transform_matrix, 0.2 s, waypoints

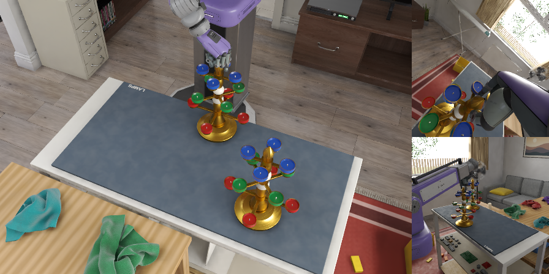R 512 374 310, 0 0 -100, -11 99 0, 16, tips 15 22 122, 15 72 123, 6 35 82, -8 31 76, -18 32 67. Base. Camera 1416 889 1163, -55 -35 -76, -53 85 0
matrix: -0.994 -0.111 0.003 0.512 -0.111 0.994 0.000 0.374 -0.003 0.000 -1.000 0.310; gripper: 0.016; thumb: 0.015 0.022 0.122; index: 0.015 0.072 0.123; middle: 0.006 0.035 0.082; ring: -0.008 0.031 0.076; little: -0.018 0.032 0.067
base: 0.000 0.000 0.000

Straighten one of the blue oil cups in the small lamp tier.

matrix: -0.994 -0.110 0.001 0.512 -0.110 0.994 -0.001 0.374 -0.001 -0.001 -1.000 0.310; gripper: 0.017; thumb: 0.014 0.023 0.122; index: 0.015 0.073 0.123; middle: 0.007 0.036 0.086; ring: -0.008 0.031 0.077; little: -0.018 0.033 0.070
